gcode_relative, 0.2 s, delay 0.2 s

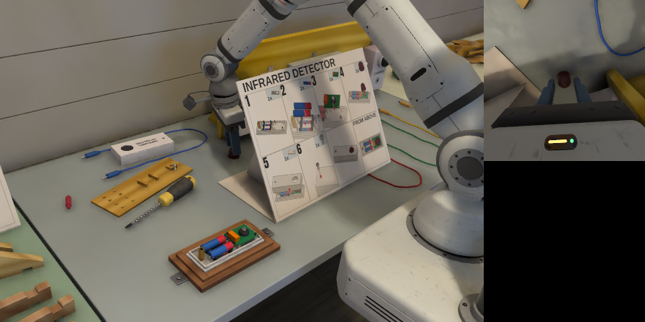R 612 42 31, -8 -19 -98, 92 -38 0, 38. Base. Camera -181 774 631, 62 -60 -51, -66 -74 6

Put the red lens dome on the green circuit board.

G91 G1 X-0.6 Y0.2 Z-3.1
